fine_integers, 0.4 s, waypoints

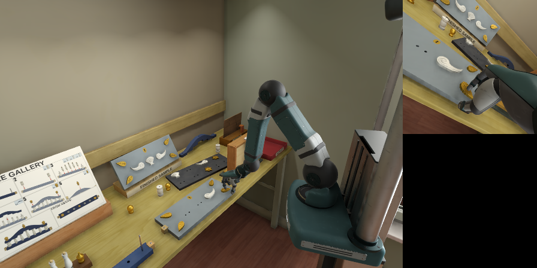R 432 -186 43, 6 1 -100, 85 -53 4, 20, tips 15 21 125, 15 69 125, 6 44 74. Base. Camera 226 802 833, 30 -86 -42, -95 -31 -4
43156,-18589,4298,27321,15164,902,2040,1515,2086,12453,1541,6866,12479,649,4385,7420,0,0,0

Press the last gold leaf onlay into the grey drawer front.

44365,-19753,6218,27392,15030,913,2667,1515,1995,12453,1538,7801,12605,645,4402,7434,-5,0,1
